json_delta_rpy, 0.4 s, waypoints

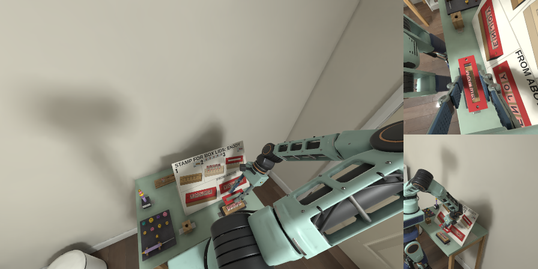R 236 -183 130, 1 51 -86, 100 0 1, 39. Camera -2 101 786, 71 -31 -63, -40 -92 0

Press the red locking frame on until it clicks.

{"arm": {"position": {"x": -16.2, "y": -0.7, "z": -51.3}, "rotation": {"roll": -0.6, "pitch": 0.2, "yaw": 0.1}, "grip": 0.21}}
